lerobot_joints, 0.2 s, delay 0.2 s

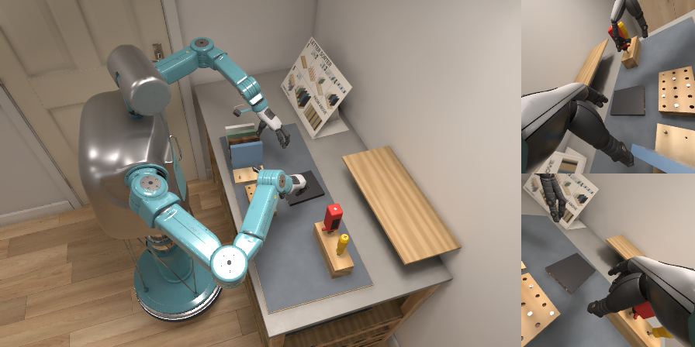R joints 77 59 -70 118 61 -65 49, 501 -200 195, -2 14 -99, 97 25 2, 54, tips 24 18 127, 23 107 123, 4 67 119. L joints 98 38 -93 107 72 -54 31, 506 68 200, 1 0 -100, -71 70 -1, 96, tips 15 12 123, 21 -106 124, 4 -106 125. Torso joints 325. Base. Camera 207 -889 1219, 16 61 -78, 97 -26 0
{"right_j1.pos": 76.8, "right_j2.pos": 58.7, "right_j3.pos": -70.0, "right_j4.pos": 118.0, "right_j5.pos": 60.9, "right_j6.pos": -65.0, "right_j7.pos": 48.6, "right_grip.pos": 56, "right_thumb_x.pos": 23.8, "right_thumb_y.pos": 18.2, "right_thumb_z.pos": 127.1, "right_index_x.pos": 22.8, "right_index_y.pos": 107.1, "right_index_z.pos": 123.4, "right_middle_x.pos": 4.3, "right_middle_y.pos": 67.0, "right_middle_z.pos": 119.4, "left_j1.pos": 97.8, "left_j2.pos": 37.8, "left_j3.pos": -93.5, "left_j4.pos": 107.2, "left_j5.pos": 71.8, "left_j6.pos": -53.9, "left_j7.pos": 30.9, "left_grip.pos": 100, "left_thumb_x.pos": 15.2, "left_thumb_y.pos": 11.9, "left_thumb_z.pos": 123.1, "left_index_x.pos": 21.3, "left_index_y.pos": -106.1, "left_index_z.pos": 124.1, "left_middle_x.pos": 3.8, "left_middle_y.pos": -106.3, "left_middle_z.pos": 125.2, "t1.pos": 324.7, "forward.pos": 0.0, "left.pos": 0.0, "turn_left.pos": 0.0}

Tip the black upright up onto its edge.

{"right_j1.pos": 76.9, "right_j2.pos": 58.7, "right_j3.pos": -70.0, "right_j4.pos": 118.1, "right_j5.pos": 60.9, "right_j6.pos": -65.0, "right_j7.pos": 48.6, "right_grip.pos": 100, "right_thumb_x.pos": 15.2, "right_thumb_y.pos": -12.0, "right_thumb_z.pos": 123.3, "right_index_x.pos": 21.3, "right_index_y.pos": 105.9, "right_index_z.pos": 124.1, "right_middle_x.pos": 3.6, "right_middle_y.pos": 105.6, "right_middle_z.pos": 125.7, "left_j1.pos": 97.8, "left_j2.pos": 37.9, "left_j3.pos": -93.5, "left_j4.pos": 107.2, "left_j5.pos": 71.8, "left_j6.pos": -53.9, "left_j7.pos": 30.9, "left_grip.pos": 100, "left_thumb_x.pos": 14.9, "left_thumb_y.pos": 12.5, "left_thumb_z.pos": 123.2, "left_index_x.pos": 22.1, "left_index_y.pos": -105.9, "left_index_z.pos": 124.4, "left_middle_x.pos": 3.9, "left_middle_y.pos": -105.9, "left_middle_z.pos": 125.1, "t1.pos": 324.7, "forward.pos": 0.0, "left.pos": 0.1, "turn_left.pos": 0.0}
